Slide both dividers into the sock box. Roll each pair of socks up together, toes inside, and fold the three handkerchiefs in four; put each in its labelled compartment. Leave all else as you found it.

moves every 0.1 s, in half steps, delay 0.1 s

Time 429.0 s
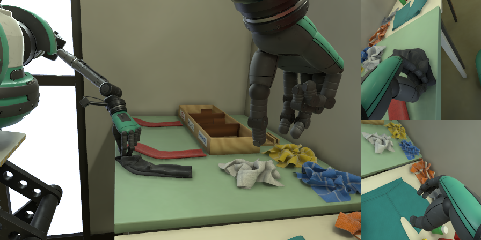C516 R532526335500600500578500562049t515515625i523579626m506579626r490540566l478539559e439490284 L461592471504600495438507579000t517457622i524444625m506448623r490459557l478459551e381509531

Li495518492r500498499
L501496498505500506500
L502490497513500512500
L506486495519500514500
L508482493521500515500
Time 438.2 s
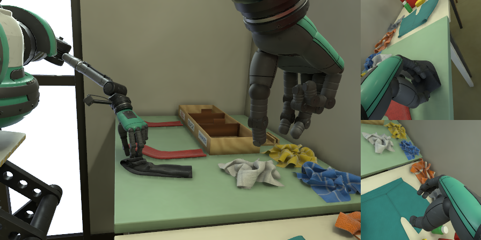C516 R532526335500600500578500562049t515515625i523579626m506579626r490540566l478539559e439490284 L468588462508599489439514578028t515474624i524432625m506432625r490460566l479461560e386515531

L502514501
L500514500
L498510499
hold
hold
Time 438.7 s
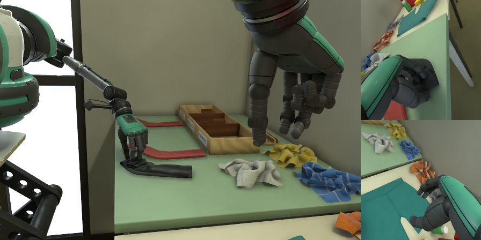C516 R532525335500600500578499562049t515515625i523579626m506579626r490540566l478539559e439490284 L468591462509599489439514578028t515474624i524432625m506432625r490460566l479461560e387516531

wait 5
Lm501500500
hold
L499502502
Li500501501
hold
L500502500
Lm499499501
hold
hold
Li500503499m500501500
L501502498500500500500t500498500i500501499m500502500
Lt500497500i500503500m500503500
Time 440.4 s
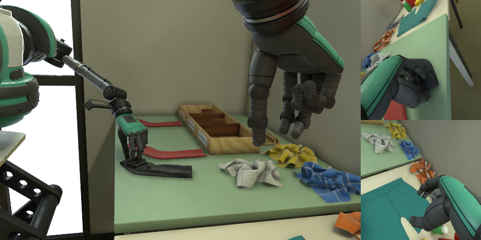C516 R532526335500600500578499562049t515515625i523579626m506579626r490540566l478539559e439490284 L468591462509599489439514578026t515474624i524434625m506432625r490460566l479461560e386516531

L502502497t500496499i500502499m500502499
L504502495t501490498i500506499m500504498r500500498l500499498
Lt500497500i500502500m500503500r500500501l500499500
L502500497t500493498i499503499m500503499r500500499l500500499
L502500497t502482493i499509497m500509497r500499498l500500498
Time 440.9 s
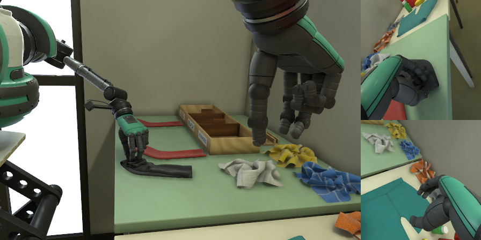C516 R532526335500600500578499562049t515515625i523579626m506579626r490540566l478539559e439490284 L468591461509599489439514578014t516467624i523439625m506437624r490460565l478460559e387517531

L504502495t504469485i498515494m499515493r500500497
L505502496i498513495r500500497l501499497
L502500497t503477489i498513495m499511495r500500497
L502500497i498514495m500511495r500500497l501499498
L504502495t503476488i498515495m500511496r500500497l500500498
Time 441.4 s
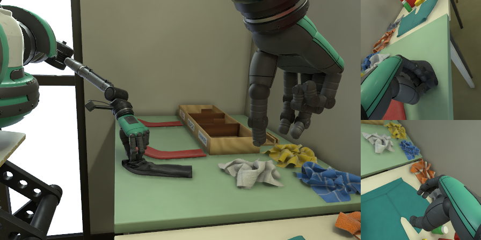C516 R532526335500600500578500562049t515515625i523579626m506579626r490540566l478539559e439490284 L469591460509599489439514578000t517457620i523442624m505445622r490459561l479460555e388518531

L504502495t502476487i497516494m500511495l500500498
L504500495t502474487i496517494m500512495r500499497l500500498
Ll500499498
L501502498t503473486i496517493m500512494
Lt503472485i497519492m499513494r499499499l500499499
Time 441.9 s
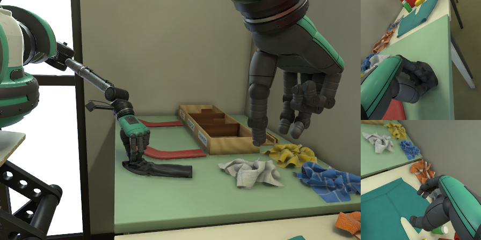C516 R532526335500600500578499562049t515515625i523579626m506579626r490540566l478539559e439490284 L470591459509599489439514578000t517457622i523443625m507447623r490459557l478459552e389519531

Lt502471485
Lt501471484m496514493r499499499
Lt501470484r500499499
Li491514494m497515493
Lm500513493
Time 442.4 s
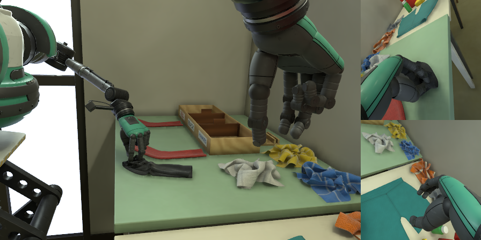C516 R532526335500600500578499562049t515515625i523579626m506579626r490540566l478539559e439490284 L470591459509599489439514578000t517456622i528448624m504448623r490458556l478458551e389519531

Li493516493
Lt503471484i496520491m499514492
Lt501470483
hold
Li496522490m499514492
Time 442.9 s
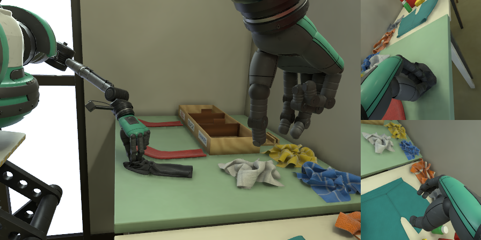C516 R532526335500600500578499562049t515515625i523579626m506579626r490540566l478539559e439490284 L470591459509599489439514578000t519455622i523443626m505449623r490457556l478458551e389519531

hold
hold
hold
L499502502
hold
hold
hold
hold
hold
hold
hold
hold
hold
hold
hold
hold
hold
hold
hold
hold
hold
hold
hold
hold
hold
Lt500471483
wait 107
L501496498505496506500
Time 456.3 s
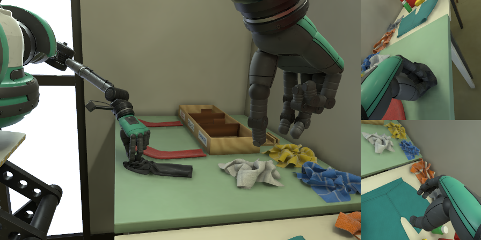C516 R532526335500600500578499562049t515515625i523579626m506579626r490540566l478539559e439490284 L470591459509599489439514578000t520454622i527444626m507450623r490457556l478458551e389519531

L505490496512492511500
L509486494515490513500
L509484494515490513500
L509484494515490513500
L509484494518490513500
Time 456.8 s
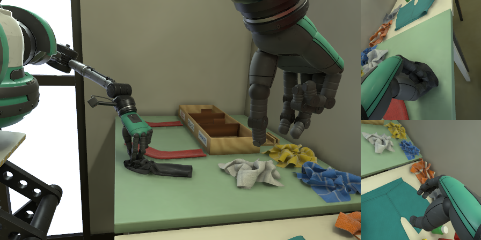C516 R532526335500600500578500562049t515515625i523579626m506579626r490540566l478539559e439490284 L471589458501600498433502574000t520454622i527444626m507450623r490457556l478458551e393522530

L510486493517488515500
L510490493515488516500
L513492492514486518500
L513492492514486518500
L513492492514486518500
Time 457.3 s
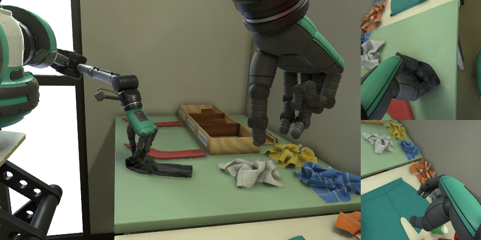C516 R532526335500600500578500562049t515515625i523579626m506579626r490540566l478539559e439490284 L473586457487599510427484566000t520454622i527444626m507450623r490457556l478458551e403528528

L513492492515488516500
L513492490515488516500
L512494491514486518500
L513494492514486518500
L513494492513486517500
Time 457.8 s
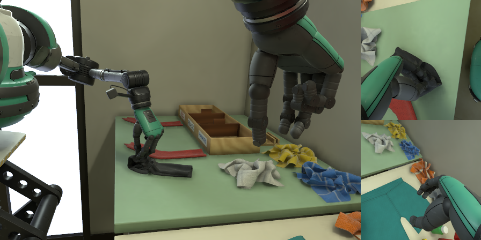C516 R532526335500600500578500562049t515515625i523579626m506579626r490540566l478539559e439490284 L476584456471594519424465554000t520454622i527444626m507450623r490457556l478458551e416533523

L513496492513486517500
L515500493511486518500
L515502493510488517500
L516500492510488517500
L515500493510486517500
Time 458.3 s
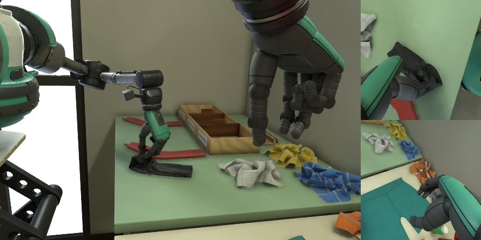C516 R532526335500600500578500562049t515515625i523579626m506579626r490540566l478539559e439490284 L478584454454586524425448541000t520454622i527444626m507450623r490457556l478458551e427535516

L515502493510486517500
L515502493510486517500
L515502493509488519500
L514504495507488518500
L512506497505488516500
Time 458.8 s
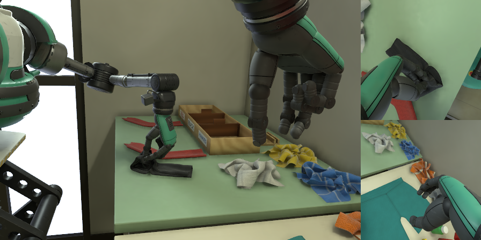C516 R532526335500600500578500562049t515515625i523579626m506579626r490540566l478539559e439490284 L482584452439575524430434528000t520454622i527444626m507450623r490457556l478458551e436536509

L512508497507488515500
L512508497507488515500
L512508497505488514500e525486479
L512506497505490514500e525478483
L508502499503494510500e518482489
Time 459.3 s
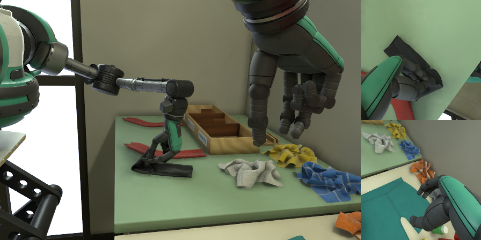C516 R532526335500600500578500562049t515515625i523579626m506579626r490540566l478539559e439490284 L484585451426565520438424517000t520454622i527444626m507450623r490457556l478458551e442536503

L503502500
hold
hold
hold
hold
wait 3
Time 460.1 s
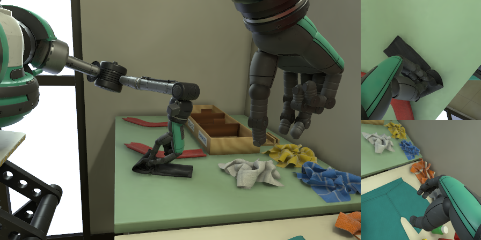C516 R532526335500600500578500562049t515515625i523579626m506579626r490540566l478539559e439490284 L485586451423561519440421515000t520454622i527444626m507450623r490457556l478458551e445534501

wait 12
L504500498499498494500t500472484i492521491
L510500497497498490500t499480490i493516493m498508495r500501502l500501501
L512500497497498488500t497497499i496505497m499498500r500501503l501503503
L514502498497500488500t496507502i498501499m501494502r500502508l501502507
L514502498497500488500t497514503i499496499m502488503r500501505
L512502497497500488500t495513503i499500499m502491503l500500504
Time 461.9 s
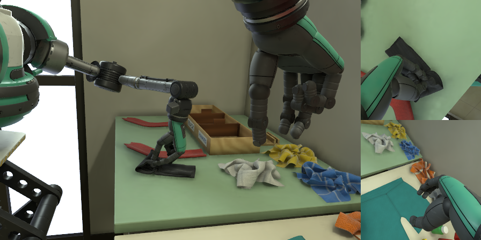C516 R532526335500600500578500562049t515515625i523579626m506579626r490540566l478539559e439490284 L488586450428567517435426515000t519454622i525442626m505449623r490459560l479461555e444534502

L508500499496498485500t497513501i499495499m501490501r500500502l500500502
L506500499495498479500t499503500i500498500m500498500
L503498500495498476500t500503500i500496501m499497500r500500502
L503498500495500476500i500497501r500500502
L503498500495500476500i500496500m500497500
